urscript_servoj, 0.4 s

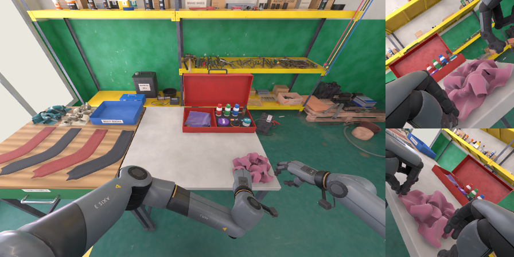R joints -30 66 7 120 83 -30 -28, 455 -389 885, 23 12 -97, 84 48 26, 29, tips 17 24 123, 26 69 125, 6 70 124, -13 40 67. L joints 59 3 -102 84 -6 -81 116, 457 -220 852, 39 -13 -91, -90 13 -41, 0, tips 15 -36 122, 23 -45 123, 6 -43 122, -13 -42 57. Torso joints 699. Base. Head 0 42. Camera 134 0 1461, 74 0 -67, 0 -100 0
servoj([-0.5245, 1.1556, 0.1144, 2.0863, 1.4471, -0.5316, -0.4856]) # right
rq_move(179) # right
set_thumb([0.017, 0.024, 0.123]) # right
set_index([0.026, 0.069, 0.125]) # right
set_middle([0.006, 0.070, 0.124]) # right
set_ring([-0.013, 0.040, 0.067]) # right
servoj([1.0288, 0.0455, -1.7790, 1.4592, -0.1053, -1.4149, 2.0168]) # left
rq_move(255) # left
set_thumb([0.015, -0.036, 0.122]) # left
set_index([0.023, -0.045, 0.123]) # left
set_middle([0.006, -0.043, 0.122]) # left
set_ring([-0.013, -0.042, 0.057]) # left
set_torso([0.699])
set_base([0.000, 0.000, 0.0000])
set_head([0.0013, 0.7341])

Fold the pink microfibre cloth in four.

servoj([-0.4569, 1.2101, 0.0553, 2.0849, 1.3671, -0.5936, -0.3661]) # right
rq_move(176) # right
set_thumb([0.017, 0.023, 0.123]) # right
set_index([0.026, 0.069, 0.124]) # right
servoj([1.0803, 0.1826, -1.7598, 1.6032, -0.0315, -1.2538, 1.8680]) # left
set_thumb([0.021, -0.066, 0.108]) # left
set_index([0.022, -0.030, 0.115]) # left
set_middle([0.006, -0.031, 0.114]) # left
set_ring([-0.014, -0.043, 0.057]) # left
set_base([0.000, 0.000, -0.0004])
set_head([-0.0007, 0.7337])
